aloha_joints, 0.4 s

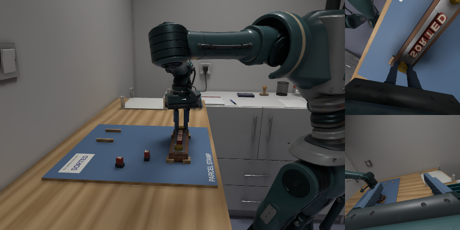R joints 26 18 -20 139 -126 63 1, 400 -3 318, 49 87 -7, 87 -49 -4, 110. L joints 17 92 -36 131 -101 75 -151, 295 359 56, 0 0 -100, 23 97 0, 23. Torso joints 456. Base. Camera -451 830 363, 83 -48 -29, -50 -87 1
[0.303, 1.600, -0.626, 2.292, -1.767, 1.307, -2.635, 0.21, 0.449, 0.311, -0.349, 2.424, -2.203, 1.091, 0.018, 1.00, 0.456, 0.000, 0.000, 0.000]

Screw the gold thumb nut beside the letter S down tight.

[0.300, 1.599, -0.622, 2.294, -1.770, 1.308, -2.912, 0.19, 0.449, 0.311, -0.349, 2.424, -2.203, 1.091, 0.018, 1.00, 0.456, 0.000, 0.000, 0.000]
